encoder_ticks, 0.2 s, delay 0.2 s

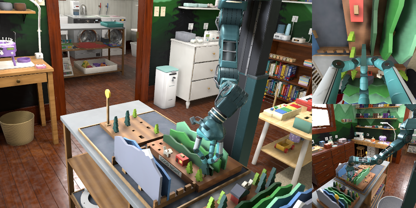R joints -45 45 57 -35 -87 -106, 514 365 115, 1 10 -99, -87 49 4, 2, tips 0 -13 150, 10 6 151, -3 2 148. Torso joints 691. Base. Camera 1149 875 645, -56 -74 -39, -81 58 6
1531,2557,2699,1653,1061,844,2,0,-13,150,10,6,151,-3,2,148,691,0,0,2048

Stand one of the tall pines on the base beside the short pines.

1531,2554,2681,1652,1078,856,16,3,15,130,-21,-21,117,6,-1,143,691,0,0,2048
